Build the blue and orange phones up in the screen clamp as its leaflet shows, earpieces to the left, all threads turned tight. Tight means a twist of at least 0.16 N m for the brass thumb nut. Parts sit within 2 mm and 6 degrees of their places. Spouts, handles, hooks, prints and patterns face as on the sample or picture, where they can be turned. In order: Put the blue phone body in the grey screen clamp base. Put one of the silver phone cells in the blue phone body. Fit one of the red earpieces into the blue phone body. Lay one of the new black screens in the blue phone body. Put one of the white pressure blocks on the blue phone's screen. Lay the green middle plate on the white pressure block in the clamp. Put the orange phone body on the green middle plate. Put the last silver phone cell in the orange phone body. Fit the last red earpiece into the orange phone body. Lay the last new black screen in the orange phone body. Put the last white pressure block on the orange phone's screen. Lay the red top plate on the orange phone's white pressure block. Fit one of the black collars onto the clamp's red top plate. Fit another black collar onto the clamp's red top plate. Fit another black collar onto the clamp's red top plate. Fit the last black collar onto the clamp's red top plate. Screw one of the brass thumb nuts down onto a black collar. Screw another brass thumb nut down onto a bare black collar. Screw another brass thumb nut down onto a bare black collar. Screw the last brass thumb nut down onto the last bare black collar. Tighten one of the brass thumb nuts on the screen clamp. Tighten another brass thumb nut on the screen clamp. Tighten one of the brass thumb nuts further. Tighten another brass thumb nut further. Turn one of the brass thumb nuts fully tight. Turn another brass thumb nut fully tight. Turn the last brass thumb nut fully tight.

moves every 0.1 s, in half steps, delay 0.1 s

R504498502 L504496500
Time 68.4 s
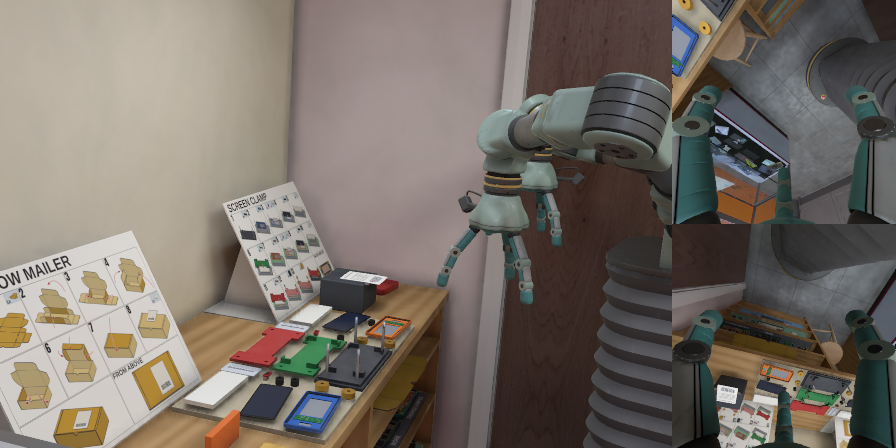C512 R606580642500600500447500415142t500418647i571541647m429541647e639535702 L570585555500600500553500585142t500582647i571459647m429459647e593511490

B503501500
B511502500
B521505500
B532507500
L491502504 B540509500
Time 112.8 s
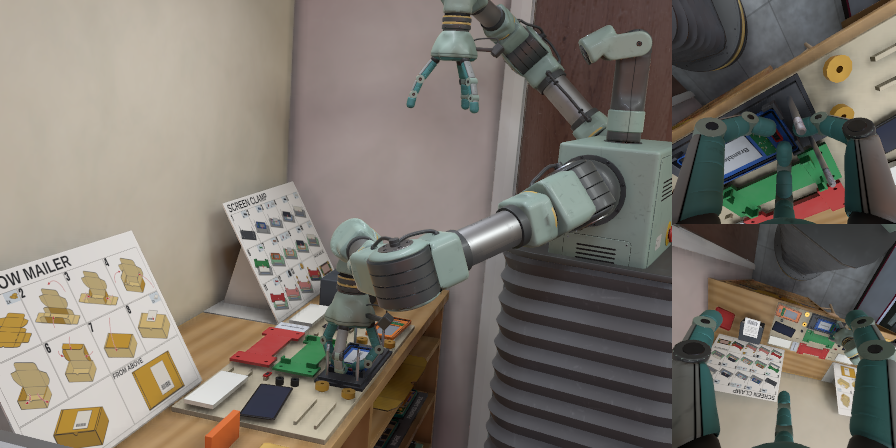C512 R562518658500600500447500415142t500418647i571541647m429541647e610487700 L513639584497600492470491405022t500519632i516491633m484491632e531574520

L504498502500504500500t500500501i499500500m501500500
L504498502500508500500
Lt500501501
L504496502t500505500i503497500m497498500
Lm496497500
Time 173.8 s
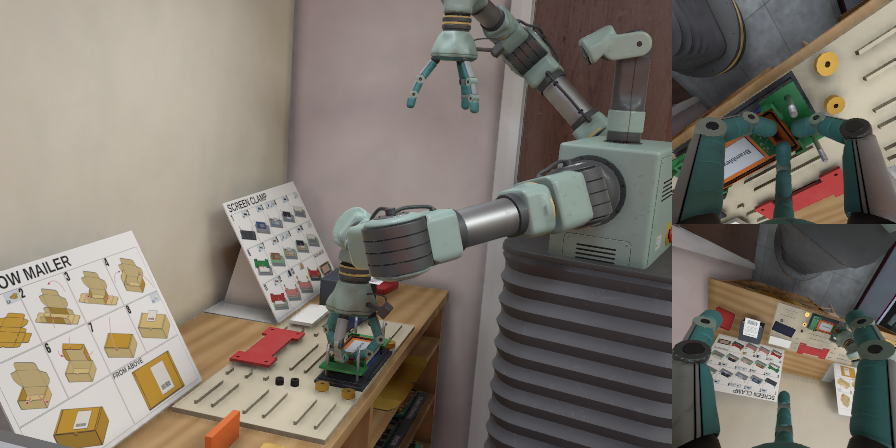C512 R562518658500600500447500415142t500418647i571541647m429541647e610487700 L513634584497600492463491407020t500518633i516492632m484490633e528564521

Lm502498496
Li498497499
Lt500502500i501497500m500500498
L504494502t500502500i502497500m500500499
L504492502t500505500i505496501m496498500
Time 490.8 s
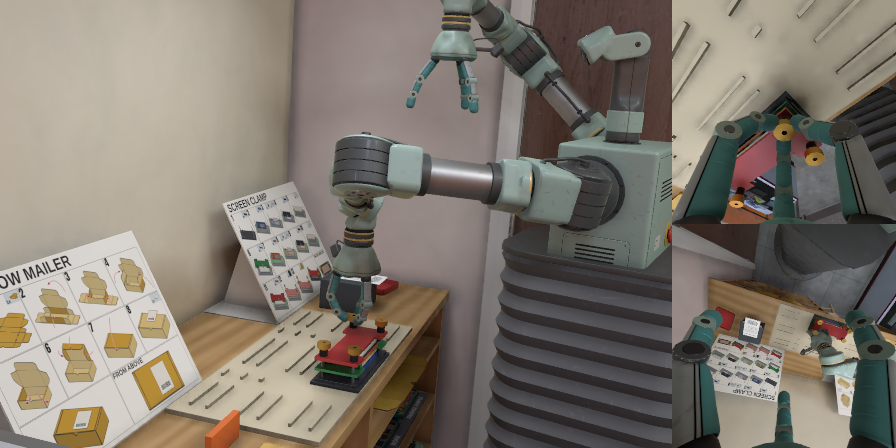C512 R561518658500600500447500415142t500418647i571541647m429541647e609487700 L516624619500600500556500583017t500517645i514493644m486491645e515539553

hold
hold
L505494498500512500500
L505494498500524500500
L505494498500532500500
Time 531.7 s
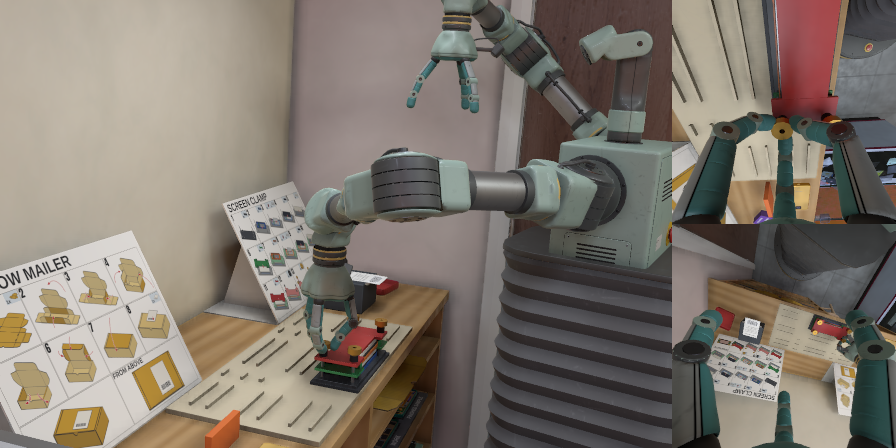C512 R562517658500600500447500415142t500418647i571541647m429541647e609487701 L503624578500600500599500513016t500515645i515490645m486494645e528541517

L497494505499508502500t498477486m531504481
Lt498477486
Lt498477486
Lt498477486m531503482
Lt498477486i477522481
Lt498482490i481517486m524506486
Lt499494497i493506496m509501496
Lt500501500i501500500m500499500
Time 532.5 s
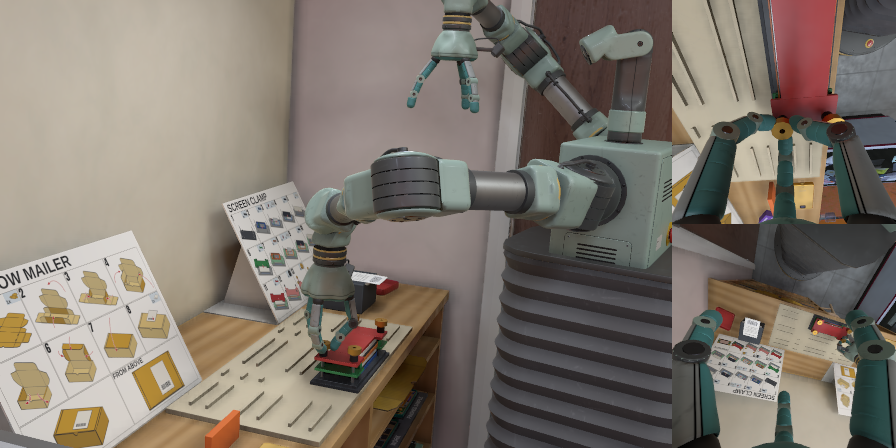C512 R562517658500600500447500415142t500418647i571541647m429541647e609487701 L503624578500600500600500509017t500515646i515490645m485494645e528541518

Lt500502500i502499500m499498500
Lt500502499i503498500m499497499
Lt500502499i504498500m498497499
Lt500505500i504499501m496495500
Lt500505500m496495501
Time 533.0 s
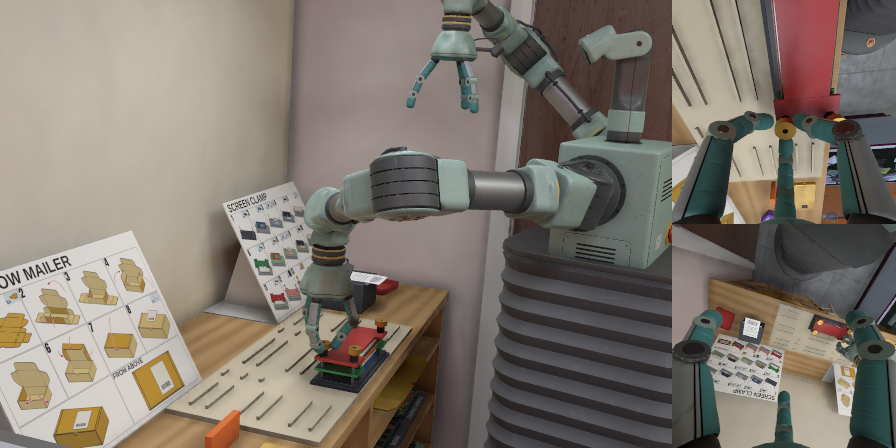C512 R562518658500600500447500415142t500418647i571541647m429541647e609487701 L502624579500600500600500509026t500521646i519488645m481492645e528541518

L504498500t500504501i502500501
L507498499500496500500m499499501
L507498499500492500500t500497500i497502500m503501500
Lt500488500i491505500m510505500
Lt500496499i496503499m504502499
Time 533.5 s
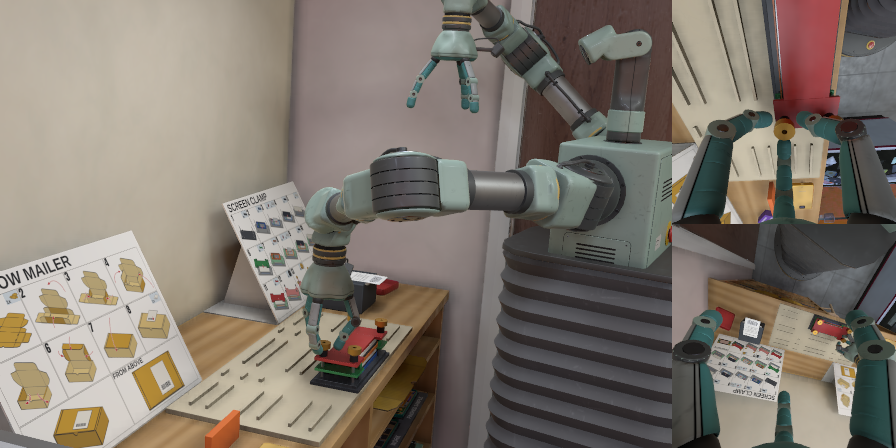C512 R562517658500600500447500415142t500418647i571541647m429541647e609487701 L502624579500600500599500512030t500523647i519489646m480488646e528541518

Lt500489495i486508493m514508493
Lt500484491i480512487m521513486
Lm520512488
Lt500486493
Lm519510489
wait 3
L504494500500508500500
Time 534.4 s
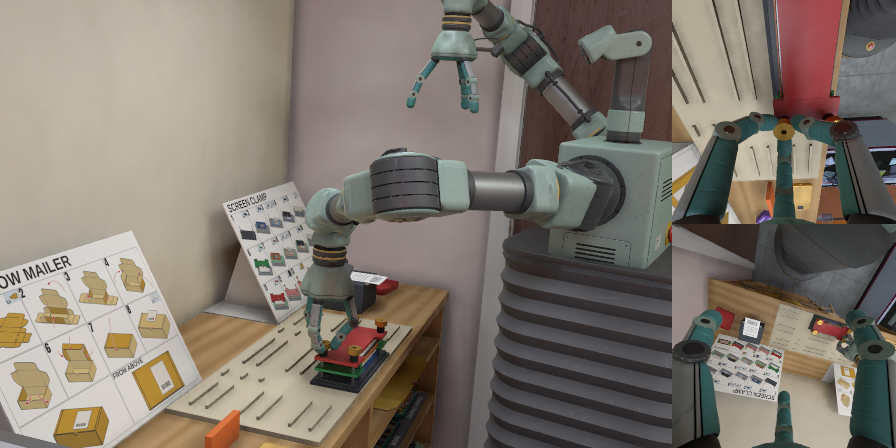C512 R562517658500600500447500415142t500418647i571541647m429541647e609487701 L502624579500600500599500512018t500517645i514492645m484492645e528541517

L503494499500518500500
L503494499500524500500
L503494499500524500500
Lt500484492i480513487m523509487
Lt500482490i478515484m526510484
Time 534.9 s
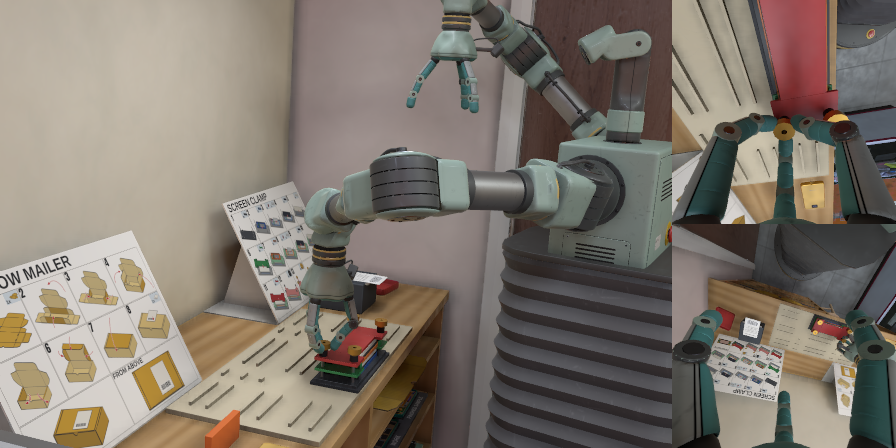C512 R562518658500600500447500415142t500418647i571541647m429541647e609487701 L502624579500600500600500500018t500517645i514491645m484493645e528541517

Lt500480489i475517482m529512482
Li475518481m528511482
Lm528511482
L504494500499502502500
hold
L504494500500504500500
L504494502500510500500i476519481m529510482
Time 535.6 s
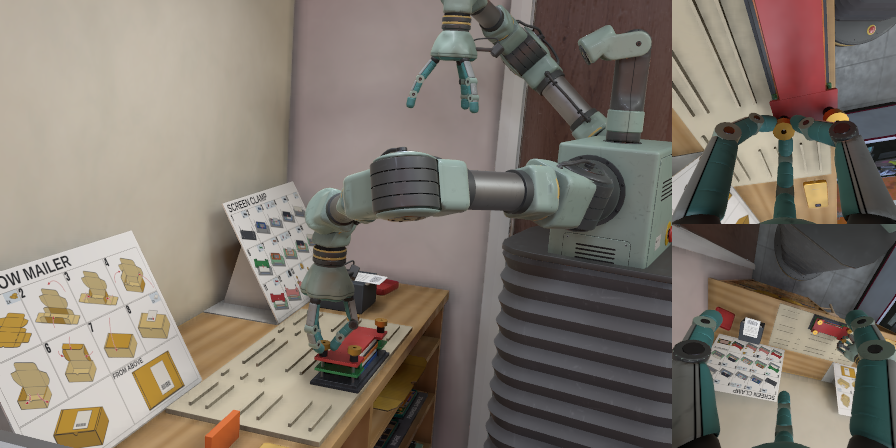C512 R561517658500600500447500415142t500418647i571541647m429541647e609487701 L502624579499600500600501497017t500516645i514490645m484493645e529541517

L504494502500514500500
L504494502500516500500
L504494502500514500500
hold
Li477520481m529509481
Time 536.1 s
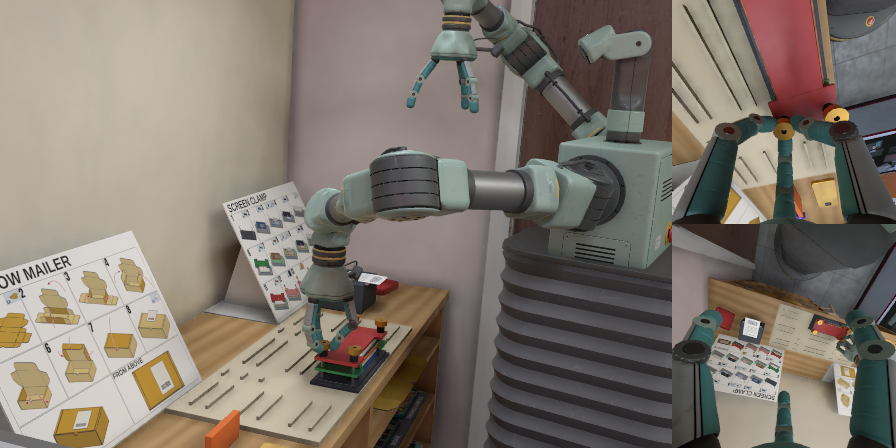C512 R562517658500600500447500415142t500418647i571541647m429541647e609487701 L502624579500600500599500488017t500517645i513490645m484493645e528541517

hold
Li478521482m527512482
Lm524515483
hold
L504494500500502500500i478521481m523516483
L504496500500508500500
L504496500500512500500
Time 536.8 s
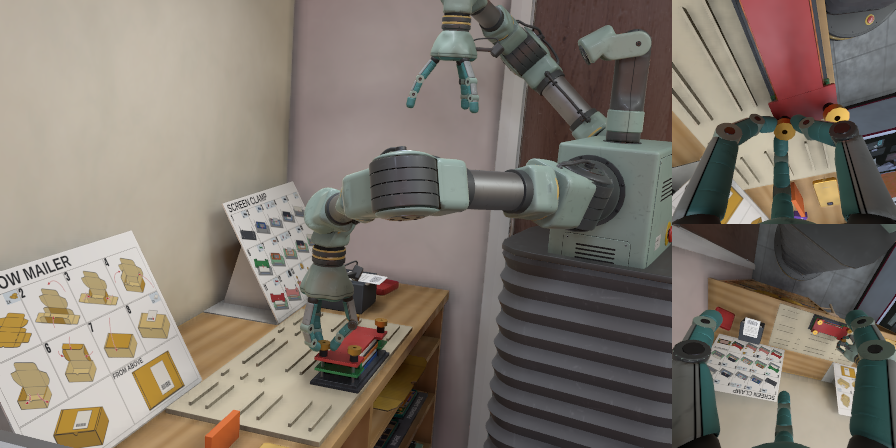C512 R561518658500600500447500415142t500418647i571541647m429541647e609487701 L502624579500600500599500486017t500517645i512490645m488489644e528541518

L504496500499516502500i479521481m523517483
L504494500499516502500
L505494498500512500500
L505496498t500479488i480522482
hold
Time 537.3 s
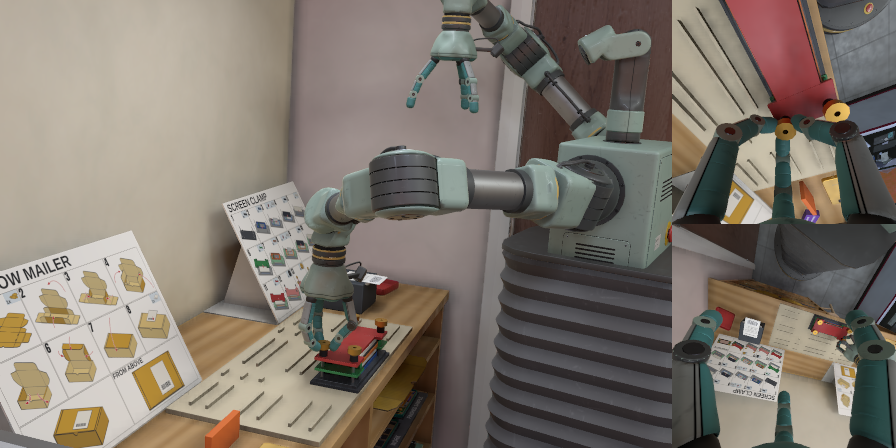C512 R561518658500600500447500415142t500418647i571541647m429541647e609487701 L502624579500600500597500477017t500518645i512490645m487490645e528541518

hold
L505496498500506500500
L505496498500508500500
L505496498500510500500i481523482m523515484
L505496498499510502500
hold
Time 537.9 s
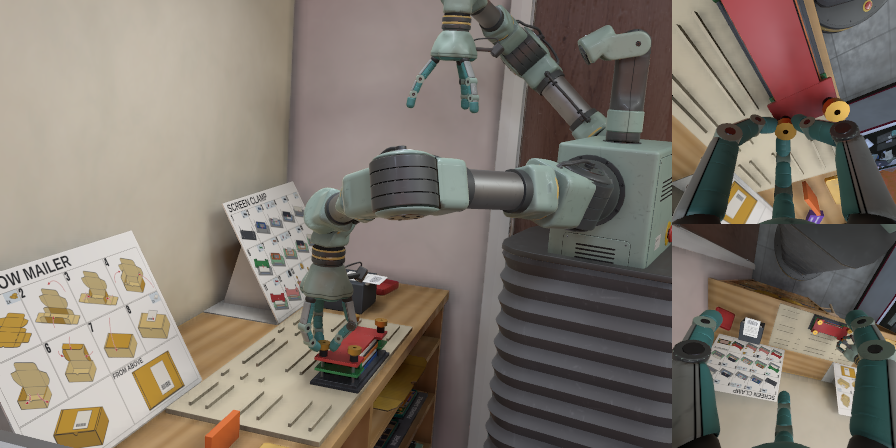C512 R562517658500600500447500415142t500418647i571541647m429541647e609487701 L502624579500600500596500474017t500518645i511490645m486491645e528541518

L506496496500506500500
Li482524482
hold
hold
L508496497500504500500
L508496497500508500500i483525483m523514485
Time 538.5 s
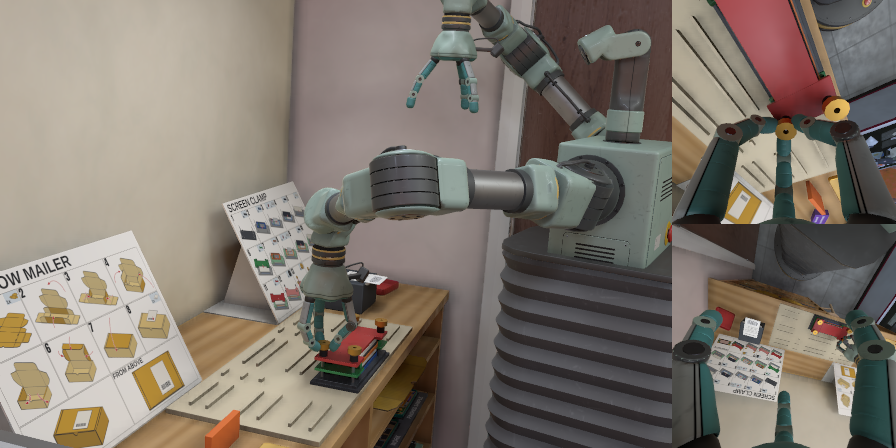C512 R561518658500600500447500415142t500418647i571541647m429541647e609487701 L502624579500600500595500470017t500518645i511491645m486492645e528541517

L506496496498510499500
L506496496498510499500
L506496496498508499500
Li484526482m523513485
hold
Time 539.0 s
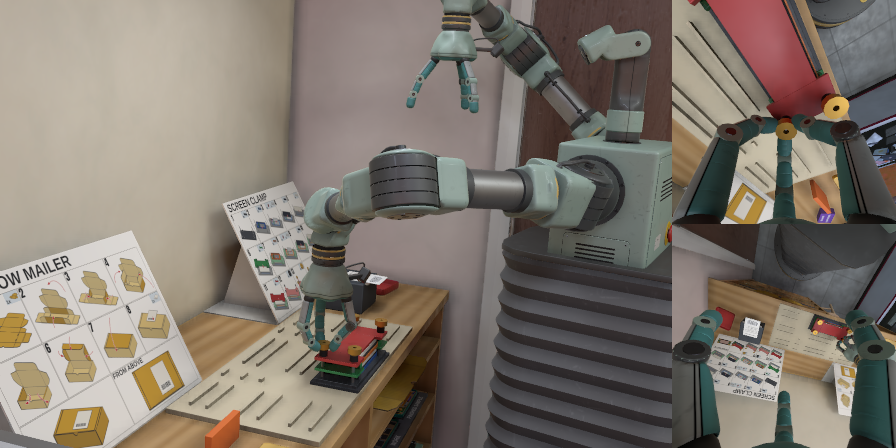C512 R561518658500600500447500415142t500418647i571541647m429541647e609487701 L502624579500600500594500466017t500518645i511490645m485492645e528540518

hold
Lt500488495i490514492m512506494
Lt500499500i499500500m501500500
Lt500501500i501500500m499499500
Lt500503500i503500500m498499500
Lt500504499i503500499m497499499
Li502501499
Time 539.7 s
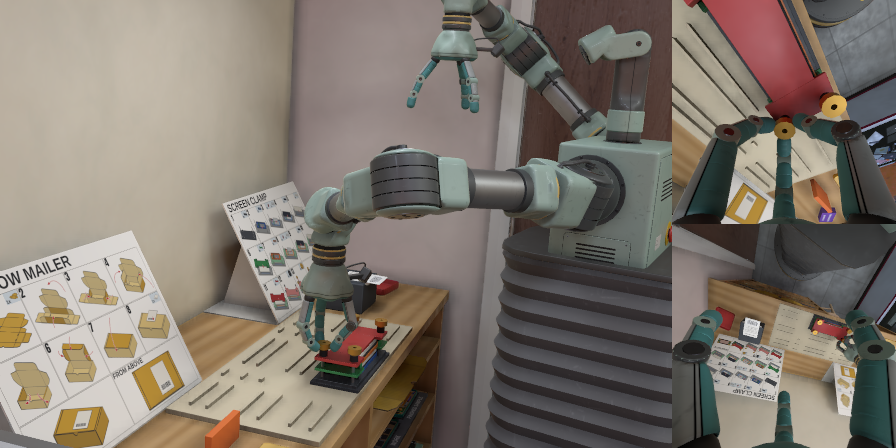C512 R562517658500600500447500415142t500418647i571541647m429541647e609487701 L502624579500600500593500465021t500520646i512487646m484491646e528540518

Lt500501500
Lt500499500i501502499
L504496500i501502499
Li500502499
L504486500501496503500i500502500
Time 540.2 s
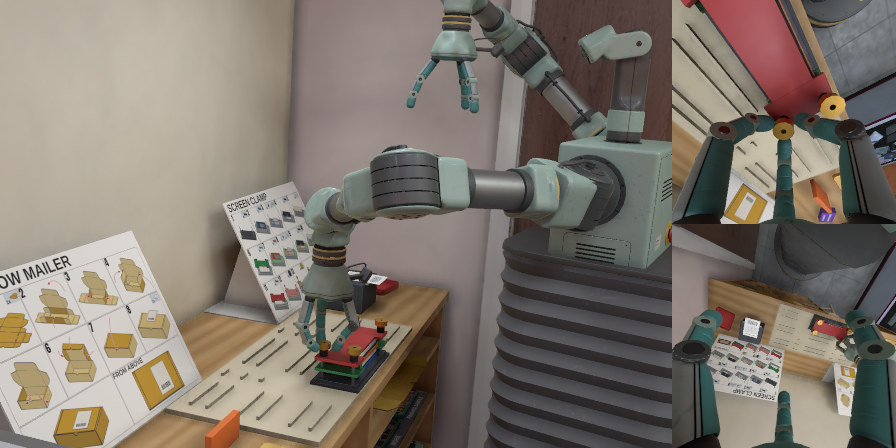C512 R562518658500600500447500415142t500418647i571541647m429541647e609487701 L502624579500600500593500464026t500522645i516488645m481490645e528540518

L507474499501488503500i499502500
L513462497500462500500
L524458492500424500500
L532466489500392500500t500501501i503499501m499499501
L538478487500374500500t500502501i504498501m498498501
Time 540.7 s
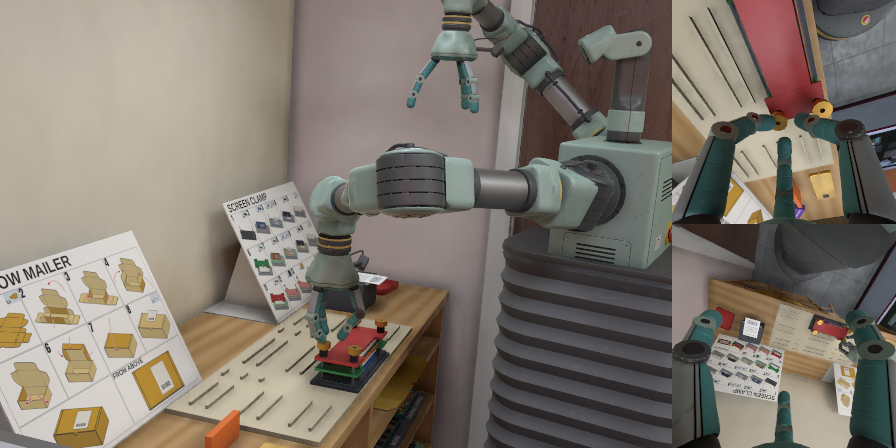C512 R562517658500600500447500415142t500418647i571541647m429541647e609487701 L505618578500600500600500495025t500522645i516489645m481490645e530540515

L539488488500366500500i505498502
L540496487500364500500m498499501
L539504488502368501500t500501500m499499501
L538510487502376501500m499499501
L530520490500400500500i501500500
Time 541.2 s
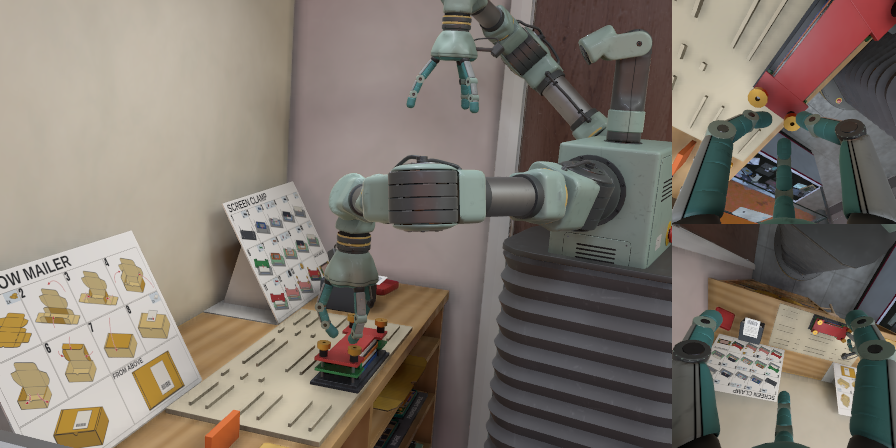C512 R562517658500600500447500415142t500418647i571541647m429541647e609487701 L513617575500600500556500583032t500524646i520487647m479488646e534543509

L519532494500438500500
L510534498500472500500
L504526500500490500500
L502512501t500492501i492505500m507504500
Lt500496500i497502499m503502499
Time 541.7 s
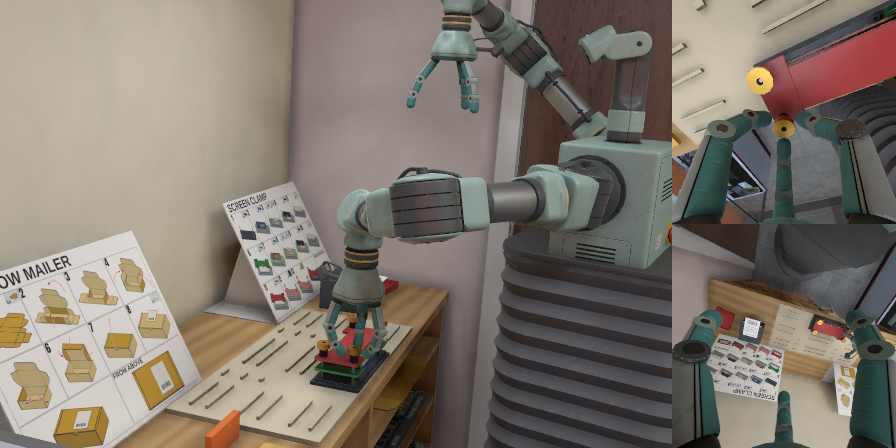C512 R562518658500600500447500415142t500418647i571541647m429541647e609487701 L516623574500600500521500598033t500524646i521487647m479488647e535547508

Lt500491496i488507494m512507494
Lt500499500i495503500m505503500
Lt500501501i502499501m499499502
Lt500493497i492505496m507504497
Lt500484491i481511487m518510488
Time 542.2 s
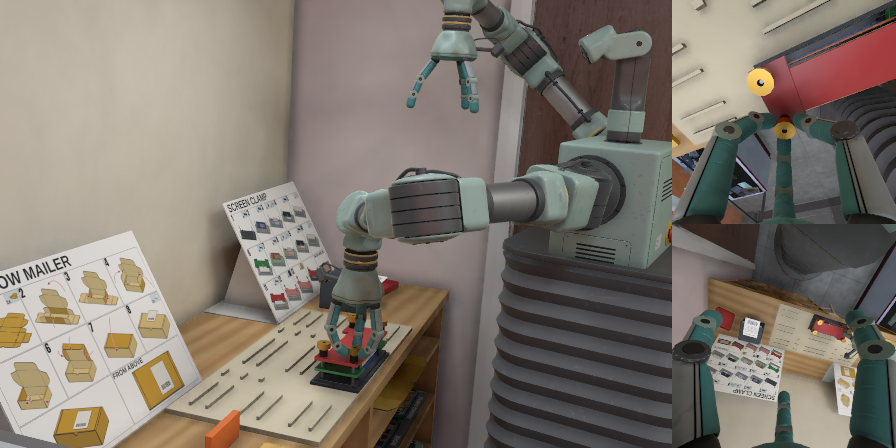C512 R562517658500600500447500415142t500418647i571541647m429541647e609487701 L516624574500600500521500598022t500520647i517490647m484491647e535547508

Lt500478488i474515481m524514482
Li475515483
Lt500486493i482511489m516510490
Lt500487494i483510490m515509491
hold
hold
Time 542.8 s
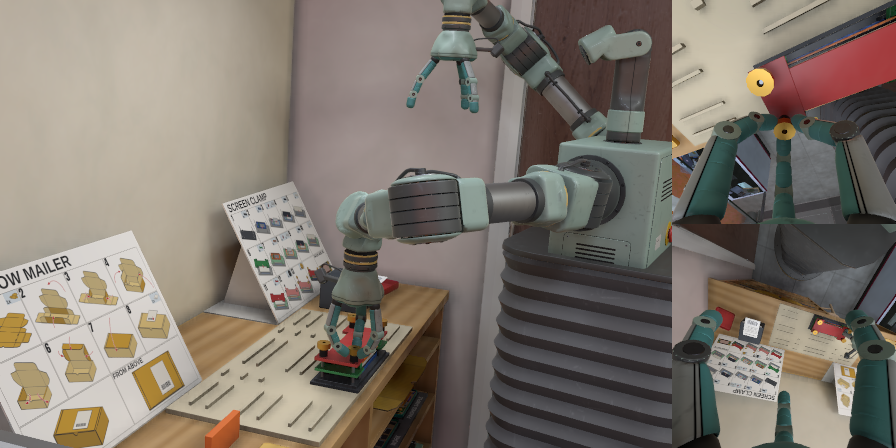C512 R562517658500600500447500415142t500418647i571541647m429541647e609487701 L516624574500600500521500598018t500518645i515491645m486492645e535547508

L504496502500510500500e496490507
L505496503500520500500
L505496503500526500500
L506496501499526502500
L504496500500518500500t500485492i481512488m518511488
L504496500500510500500t500483491i479514486m521512486
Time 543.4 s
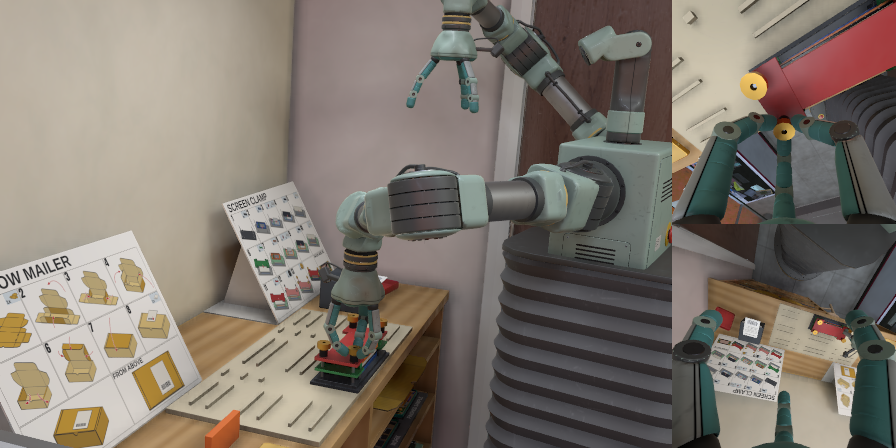C512 R561517658500600500447500415142t500418647i571541647m429541647e610488701 L516624574500600500533500594018t500518645i514491645m485492645e535546508

Lt500481490i477515484m524513484
hold
hold
L506496501500506500500m525512484
L506496501500512500500
L507496499499516502500
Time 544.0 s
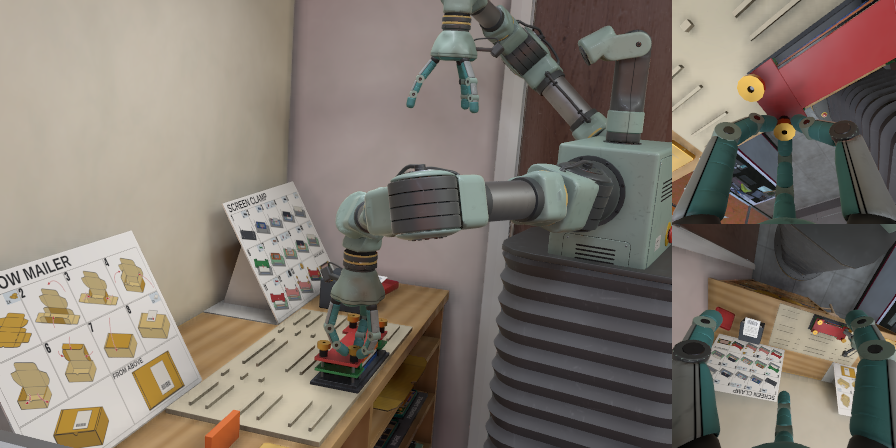C512 R562517658500600500447500415142t500418647i571541647m429541647e610487701 L516624574500600500538500593018t500517645i514491645m485493645e535546508

L507496499497516501500i479517484m525511483
L507496499498512499500
hold
L504494500500502500500
hold
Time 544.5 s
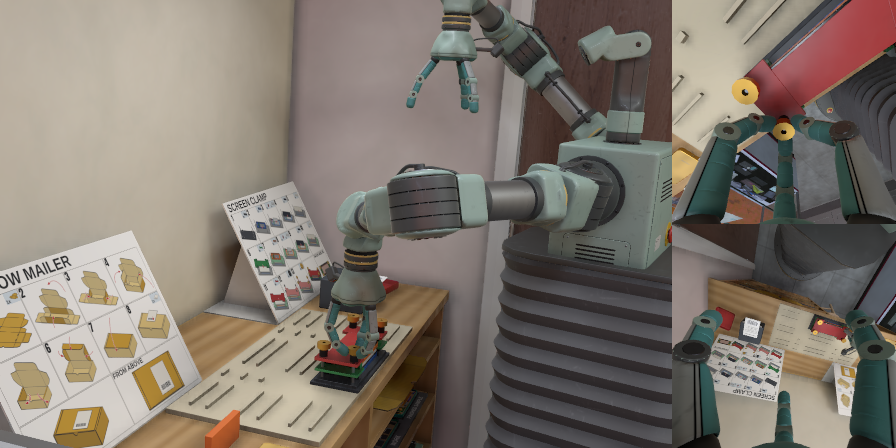C512 R561518658500600500447500415142t500418647i571541647m429541647e610487701 L516624574500600500547500588018t500517645i514490645m485493644e535546508

Li479518484m525509485
hold
L504496500500506500500
L504496500500512500500
L504496500500516500500
L504494500500516500500i479519484m525508485
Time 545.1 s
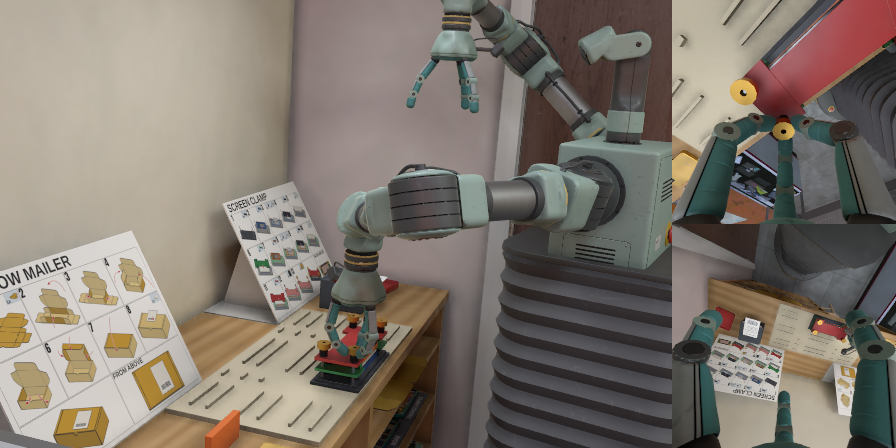C512 R562517658500600500447500415142t500418647i571541647m429541647e610487701 L516624574500600500551500586017t500517645i514490645m486494644e535546508

L502494501t500484491i481519485m522506487
Lt500482490i478520483m524506485
Li478521483
Li479521483m525506485
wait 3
L502496501499508502500i479521483m525505485
L501496503499514502500
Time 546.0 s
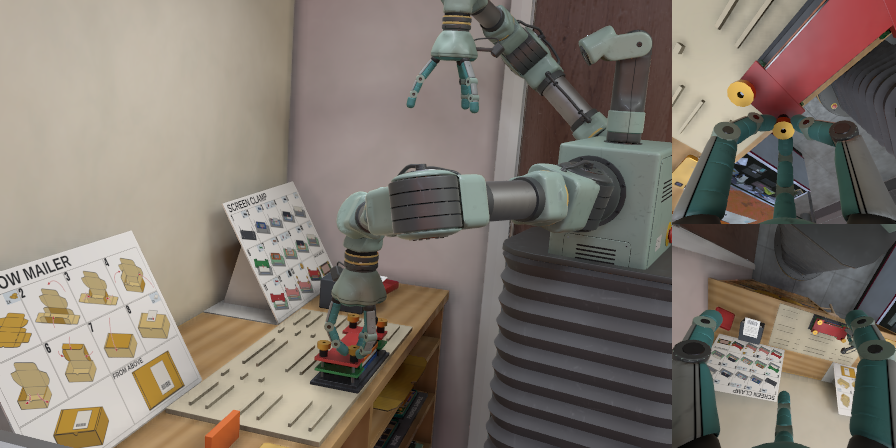C512 R562517658500600500447500415142t500418647i571541647m429541647e610488701 L516624573500600500555500583017t500517645i515490645m486494644e535546508

L501496503500518500500
L501494503500516500500i479522482m526504484
L501494503500512500500
Lm527502484
hold
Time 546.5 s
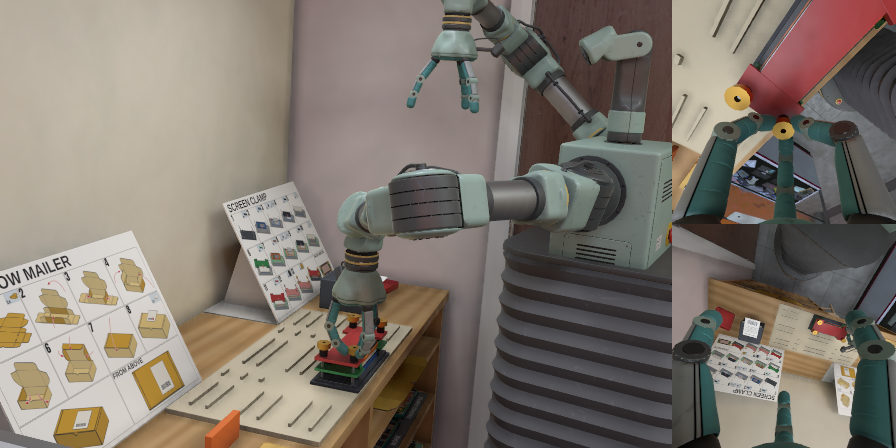C512 R562517658500600500447500415142t500418647i571541647m429541647e609488701 L516624574500600500563500578017t500517645i515490645m486495644e535546508

hold
L501496503500504500500
L501496503500508500500
L501494503500510500500i479523482m527501485
L501494503500512500500
hold
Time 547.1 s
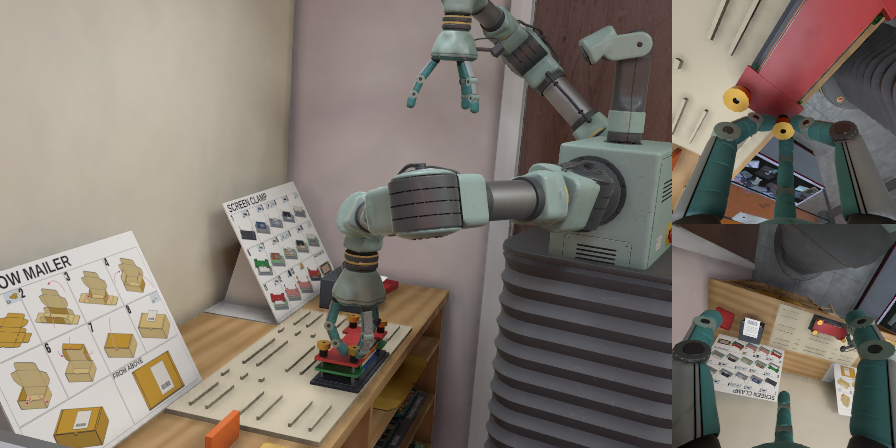C512 R562517658500600500447500415142t500418647i571541647m429541647e609488701 L516624574500600500565500576017t500516645i515490645m486495644e535545509

Lt500483491i480523483m528500485
hold
hold
L501496503499504502500t500479488i473527475m532502480
L501496503499508502500t500478487i472527473m534503478
L501496503500510500500i472528472m534502478
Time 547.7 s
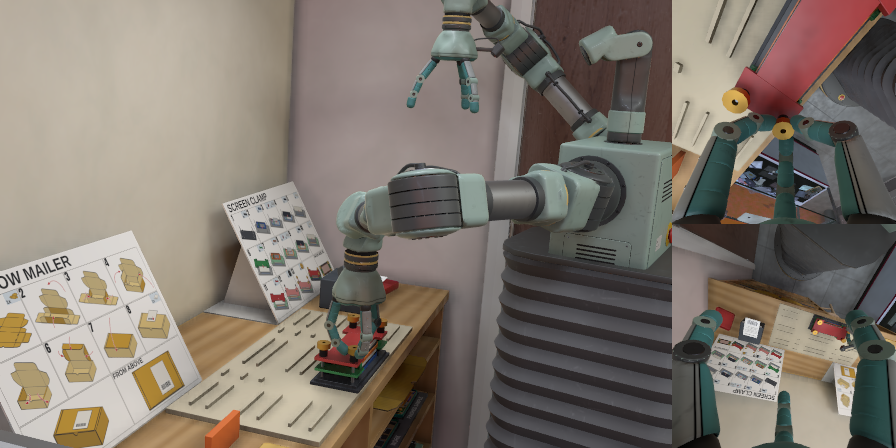C512 R562517658500600500447500415142t500418647i571541647m429541647e610488701 L516624574500600500568500573017t500516645i515490645m486495644e535545509

L501494503500510500500i473527474
Li474527475
hold
hold
L501494503502506501500i474528474m534501478
L501496503502508501500
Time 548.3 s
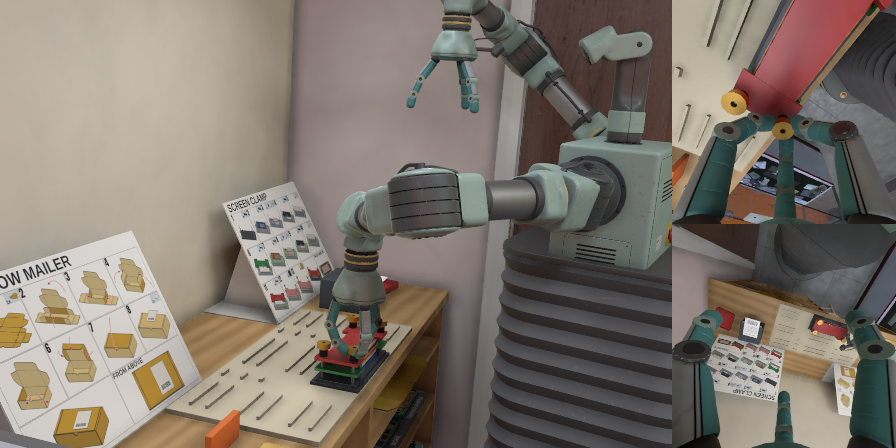C512 R562517658500600500447500415142t500418647i571541647m429541647e609488701 L516624574500600500571500570017t500516645i514490645m486495644e534545509

L501494503500510500500i475529474m535500478
L501494503499510502500
hold
L501496503500506500500t499479488m535499478
L501496503500506500500
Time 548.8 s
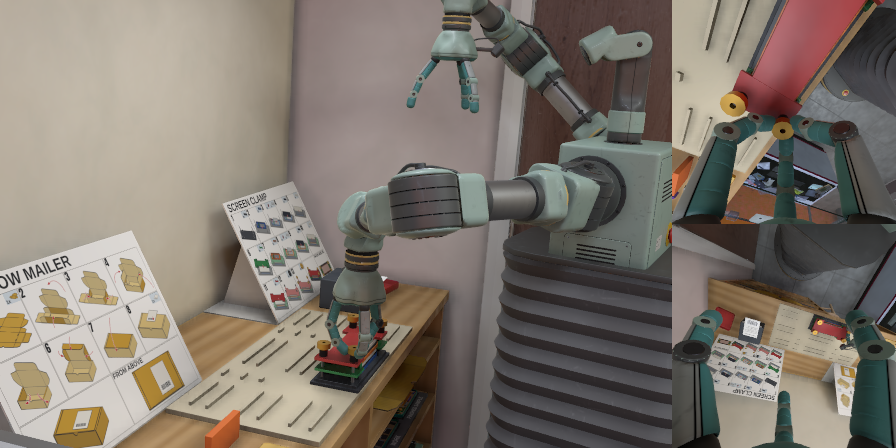C512 R562517658500600500447500415142t500418647i571541647m429541647e609488701 L516624574500600500574501567017t500516645i515489645m486495644e535545509

hold
Lt499479488i475530474m535498479
Lt499484491i477523480m528500484
Lt500494497i492508495m509501496
Lt500501500i501500500m500499500
Lt500502500i503500500m499498500
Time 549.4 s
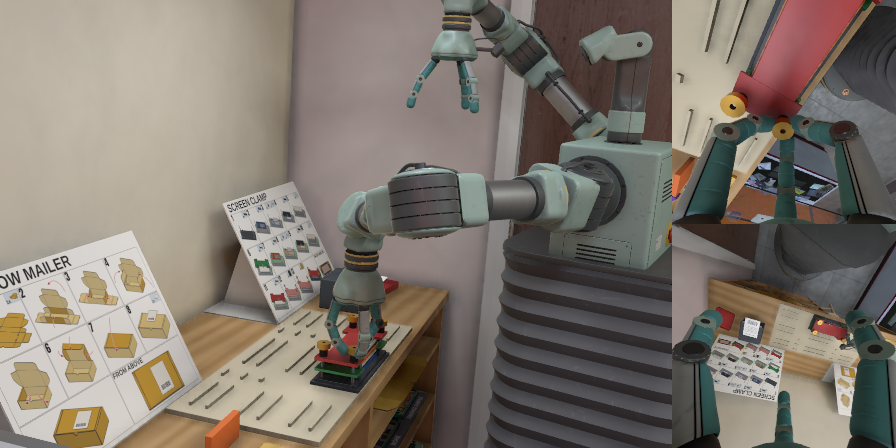C512 R562517658500600500447500415142t500418647i571541647m429541647e609488701 L516624574500600500575500566017t500516645i514488645m485496644e534545509

Lt500503500i504500500m499497500
L502496501t500503500i503500500m499497500
Lt500502500i502499500
Lm501498499
hold
hold
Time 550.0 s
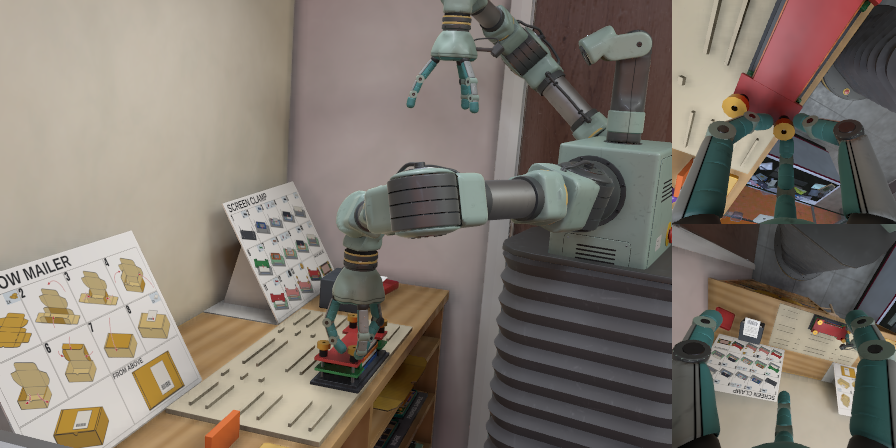C512 R562518658500600500447500415142t500418647i571541647m429541647e609488701 L516624574500600500576500565026t500521645i518487645m481492645e534545509

L503494499
L503482499
L504466500m501501500
L506446501m500501500
L509434500t500501500i501500500m499499501
L518424496t500503501i502500501m498497502
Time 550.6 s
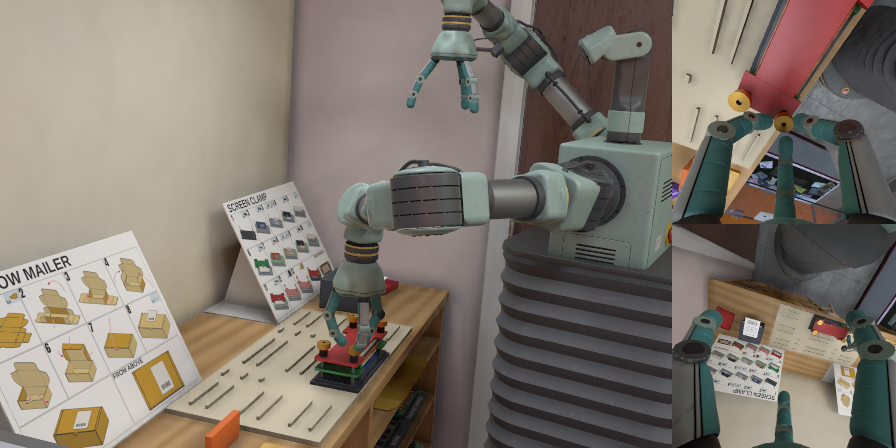C512 R562518658500600500447500415142t500418647i571541647m429541647e609488701 L516620574500600500576500565026t500521645i518487645m482492644e535544508

L532422489t500503501m497496502
L547420486t500503501i502500501
L556424481t500502501m498498501
L551438483
L538456487
